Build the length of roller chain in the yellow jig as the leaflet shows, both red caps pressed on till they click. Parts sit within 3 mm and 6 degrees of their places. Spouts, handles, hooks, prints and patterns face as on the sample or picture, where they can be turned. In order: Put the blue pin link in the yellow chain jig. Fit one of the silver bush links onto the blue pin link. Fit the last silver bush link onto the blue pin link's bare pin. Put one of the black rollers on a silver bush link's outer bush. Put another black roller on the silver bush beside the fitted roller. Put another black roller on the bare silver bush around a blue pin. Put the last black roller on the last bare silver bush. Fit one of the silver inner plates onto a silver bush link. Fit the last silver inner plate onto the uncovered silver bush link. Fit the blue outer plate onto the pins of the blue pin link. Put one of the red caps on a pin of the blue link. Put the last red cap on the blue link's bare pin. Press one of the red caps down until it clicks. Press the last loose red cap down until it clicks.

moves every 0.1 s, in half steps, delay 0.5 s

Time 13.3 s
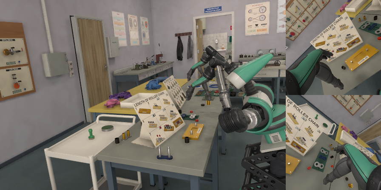C512 R591563641501600500414501551096t515488623i521606624m504606625r487607622l472604602e671555676 L573575553499600501586501448096t515512623i521394624m504394625r487393622l472396602e590584477

hold
R501494499 L501494499
R503484497e490500501 L503486497e499490501
R506472497501500501500e486494502 L504474499501500501500e499480501
R506460497e489480500 L504462499e503466497
R506452497501500501500e493470495 L506454497e506456497
R503446497e495464491 L504446496e506450500
R501446499e493464490 L501446499e503450503
R500448500e496462490 L500448500e506450500
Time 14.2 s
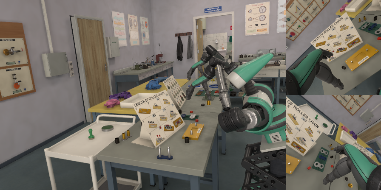C512 R591560641500600500414501551096t515488623i521606624m504606625r487607622l472604602e669555676 L573572552499600501586501448096t515512623i521394624m504394625r487393622l472396602e590582477

R500450500e499460490 L500450500500500503500e509450497
R500452500e503458492 L500452500e510450496
R500454500e506458492 L500454500e512450495
R500454500e505460490 L500456500e510450496
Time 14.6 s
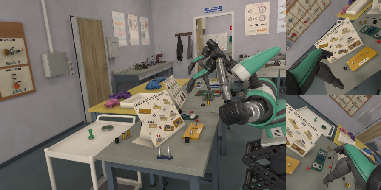C512 R592549640500600500414500551096t515488623i521606624m504606625r487607622l472604602e668548674 L574561552499600501586502448096t515512623i521394624m504394625r487393622l472396602e591573477

R500458500e503464492 L500458500e509456497
R499462501e503466492 L500460500e507458499
R499466501e505466493 L500464500e507460496
R499462501e505466493 L500462500e509458497
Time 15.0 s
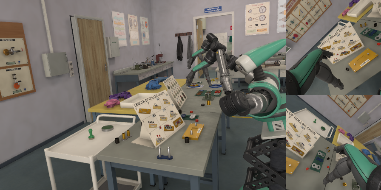C512 R592539640500600500414500551096t515488623i521606624m504606625r487607622l472604602e668539672 L574551552498600501585503448096t515512623i521394624m504394625r487393622l472396602e592562477

R500456500e502464490 L501456501500500500500e506456500
R500460500e502466493 L500462500e506460500
R500460500e500464492 L499460501e506458500
R499456501e502462490 L499456501e506454500
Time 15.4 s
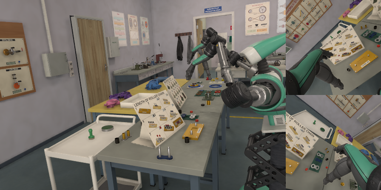C512 R592531641500600500414500551096t515488623i521606624m504606625r487607622l472604602e669532670 L574543552498600501586502448096t515512623i521394624m504394625r487393622l472396602e594554476

R499456501e499464490 L499454501500500500500e504456502
R499458501e499466490 L500456500e503458503
R499456501e498464489 L499456501e501458504
R499460501e496468490 L499460501e503462503
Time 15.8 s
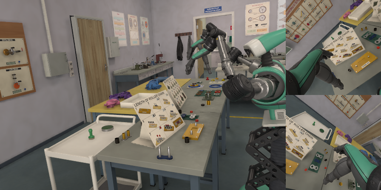C512 R592523641500600500414500551096t515488623i521606624m504606625r487607622l472604602e669524669 L574535552498600501586502448096t515512623i521394624m504394625r487393622l472396602e595545476

R499464501e495472491 L499464501499500499500e501464504
R499468501499500499500e496474493 L499468501e503466500
R499478501e495482494 L499476501e503476500
R497488500e489498494 L499488501e496492504
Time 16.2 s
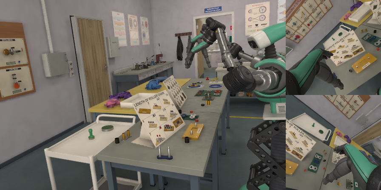C512 R591514641500600500414500551096t515488623i521606624m504606625r487607622l472604602e669517666 L574526552498600501586502448096t515512623i521394624m504394625r487393622l472396602e596536477

R497500500
hold
hold
hold
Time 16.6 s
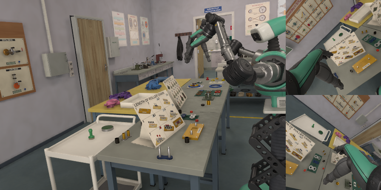C512 R591507641501600499414501551096t515488623i521606624m504606625r487607622l472604602e668512665 L573519553499600501586501448096t515512623i521394624m504394625r487393622l472396602e596530477

hold
hold
B501506505
B502515513
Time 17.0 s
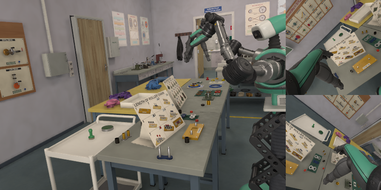C512 R590508641501600499414501551096t515488623i521606624m504606625r487607622l472604602e667513665 L573519553499600500586501448096t515512623i521394624m504394625r487393622l472396602e596530478

R497498497 B504528522
L492502488501500499500 B505538530
B506548538
B507555544
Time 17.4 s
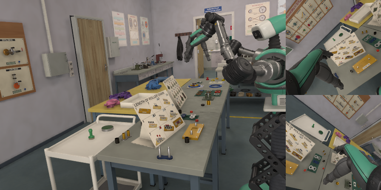C512 R590508641501600499414501551096t515488623i521606624m504606625r487607622l472604602e666513664 L573519552499600500586501448096t515512623i521394624m504394625r487393622l472396602e596530477

B507560548
B507562550
B507562551
B507561549
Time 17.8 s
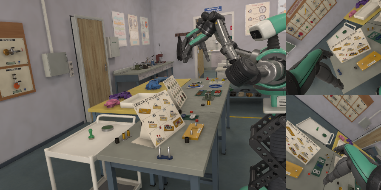C512 R576508622501600499410501544096t515488623i521606624m504606625r487607622l472604602e650513651 L565519532499600500589501455096t515512623i521394624m504394625r487393622l472396602e594530459

B507556546
B506550540
B506541533
B504531525
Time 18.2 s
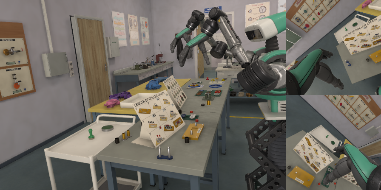C512 R553508584501600500405501531096t515488623i521606624m504606625r487607622l472604602e623513624 L556519494499600500595501468096t515512623i521394624m504394625r487393622l472396602e594530426

B503519516
L504496510
hold
hold
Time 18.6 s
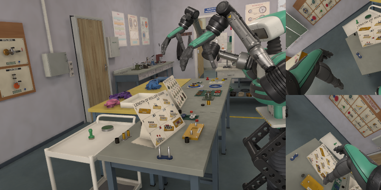C512 R539508550501600500402501520096t515488623i521606624m504606625r487607622l472604602e604513599 L552519461499600501598501479096t515512623i521394624m504394625r487393622l472396602e598530399

hold
hold
hold
hold
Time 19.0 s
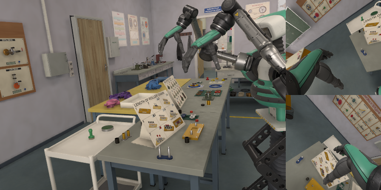C512 R536508543501600500402501517096t515488623i521606624m504606625r487607622l472604602e599513592 L552519454499600501598501482096t515512623i521394624m504394625r487393622l472396602e600530393

hold
hold
hold
Rr500498500
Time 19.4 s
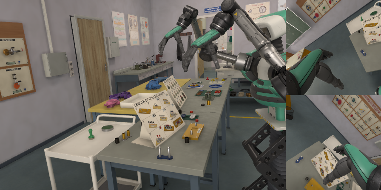C512 R536508543501600500402501517096t515488623i521606624m504606625r487607622l472604602e600513593 L552519454499600500598501482096t515512623i521394624m504394625r487393622l472396602e600530393

Ri501500500m501500500r500475500l501490505
Ri502500500m502500500r501445484l504460505
Ri502500500r502442458l507438483
Rr502463447l506449456
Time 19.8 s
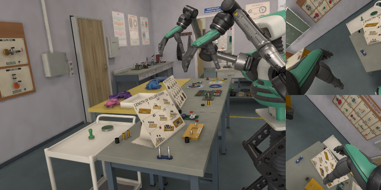C512 R537508544501600500402501517096t515488623i521606624m504606625r487607622l472604602e600513592 L552519455499600500598501482096t515512623i521394624m504394625r487393622l472396602e599530393

Rl503477457
Rl500498475
Rr500501497l500501494
R499502499t500503501i500494501m500497500r500500498l500501496
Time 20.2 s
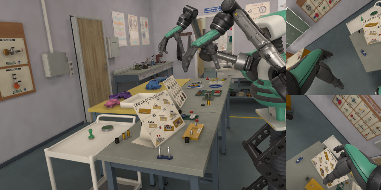C512 R536508543501600500402501517096t515488623i523605624m506606625r488551604l476561606e599513592 L552519454499600500598501482096t515512623i521394624m504394625r487393622l472396602e599530393

R497514494t500509501i500492501m500491500e504502507
R493532490t500512501i501493501m500488500e509500516
R488556484500502500500t500506500i501495500m500495500e513494520
R484576477t500504500i500495500m500495500e511502520
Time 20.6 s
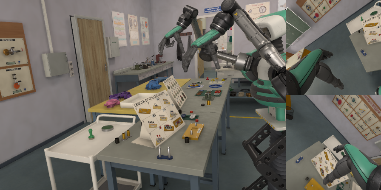C512 R537508543501600500402501517096t515488623i523606624m506606625r490540567l478538562e600513592 L552519454499600500598501482096t515512623i521394624m504394625r487393622l472396602e599530393

R480596472500502500500t500505501i500497500e499522514
R476606468500502500500t500514501i499494501m500492500r500501498l501500498e490534504
R474612466t500503500i500499500m500499500r500501500l501500500
R474612466500502500500t500496499r500500501
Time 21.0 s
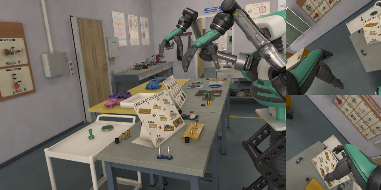C512 R535514541501600500402501518082t515499624i524596626m506596625r490540566l478539560e601512595 L552519454499600500598501482096t515512623i521394624m504394625r487393622l472396602e599530393

R474606466499502501500
R476608465499502501500i500501500
R477610464500502500500
R476610465500504500500
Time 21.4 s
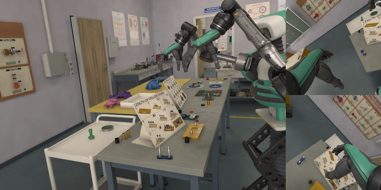C512 R531535535501600500402501519068t515508625i523591626m506590625r490540565l479539559e600518596 L552519454499600500598501482096t515512623i521394624m504394625r487393622l472396602e599531393

R474610466
R476610468
R476610468500502503500
R477608467
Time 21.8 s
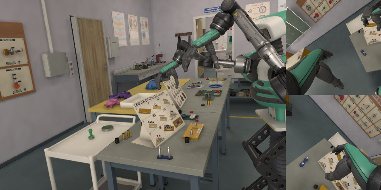C512 R526557528501600500402501521077t515501624i524593626m506593625r490540566l479539560e596529593 L552519454499600500598501482096t515512623i521394624m504394625r487393622l472396602e599531393

R474608466500504500500e490544457
R476608468e493540457
R477606469e493542454
R480606472500502503500e496544457
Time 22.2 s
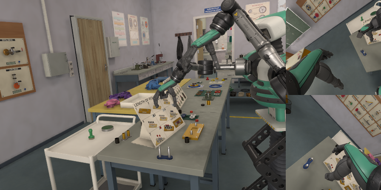C512 R521579521501600500403501523077t515501624i524593626m506593625r490540566l479539560e593539588 L552519454499600500598501482096t515512623i521394624m504394625r487393622l472396602e599531393

R482590478e499540460
R489570485
R496548493
R499528499
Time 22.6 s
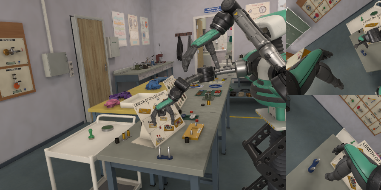C512 R517601515501600500403501524077t515501624i524593626m506593625r490540566l479539560e591548579 L552519454499600500598501482096t515512623i521394624m504394625r487393622l472396602e599530393

R499512501
hold
hold
hold
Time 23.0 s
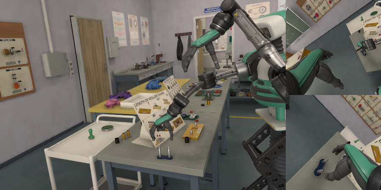C512 R514617511501600500403500525077t515501624i524593626m506593625r490540566l479539560e591555572 L552519454499600500598501482096t515512623i521394624m504394625r487393622l472396602e599530393

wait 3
R506514497500502500500t500504500i500498500m501497500
R512532495t500505500i500496500m501495500
R512554495m500496500
R504562499t500504500i500499500m500499500
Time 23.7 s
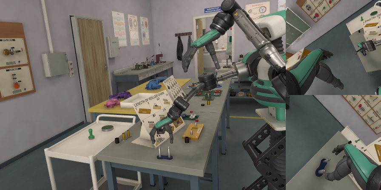C512 R514618511500600500403500525077t515501624i524593626m506593625r490540566l479539560e591556572 L552519454499600500598501482096t515512623i521394624m504394625r487393622l472396602e599530393

R500558500t500510500i500497500m500496500r500500498l500500498
R500544500t499500500i500499500m500499500r501500500l500500499
R500524500t500497500r500500501l500500501
Rr500500501l500500501
Rm500501500
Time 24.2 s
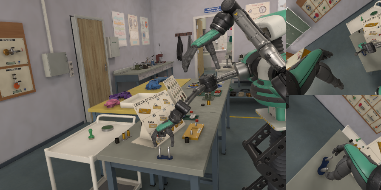C512 R516626510500600500403500526069t515505624i524589626m506589625r490540566l479539560e592560570 L552519454499600500598501482096t515512623i521394624m504394625r487393622l472396602e599530393

hold
hold
hold
Rt500504500i500499500m500497500
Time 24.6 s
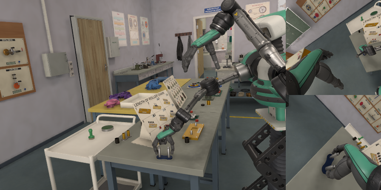C512 R516634510500600500403500526066t515507624i524588626m506587625r490540566l479539559e593563568 L552519454499600500598501482096t515512623i521394624m504394625r487393622l472396602e599530393

Rt500506500i500493500m500495500
Ri500491500m500495500
Rt500505500i500496500m500495500
Rt500501500i500501500m500499500
Rt500505500i500499500m500499500r500500499
Rt500510499i500496499m500497499r500500497l501500497
Rt500511499i500495499m500495499
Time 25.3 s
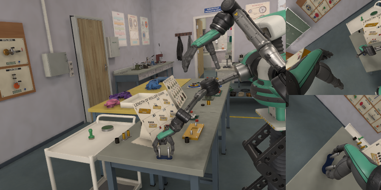C512 R516634510500600500403500526058t515510624i524583626m506584625r490540566l478539560e593563568 L552519454499600500598501482096t515512623i521394624m504394625r487393622l472396602e599530393

R500496500t501512499i499494499m500493499r500500497e496492498
R500486500m500492499r500500497l501500497
R501470501
R507448507500492500500i499495500r500500497
R513428517500482500500r500501497l500500498
R530432541500472500500
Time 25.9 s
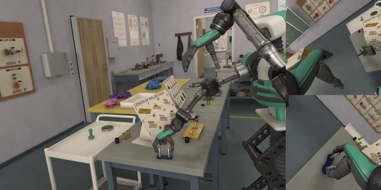C512 R516634510500600500403500526055t515512624i524581625m506583625r490540563l479539557e593563568 L552519454499600500598501482096t515512623i521394624m504394625r487393622l472396602e599530393

R546448561501464499500e524468611
R557468576501460499500t500512499r500501498l500501498e539472619
R559478579500460497500e551476614
R562488579499460499500e561480607
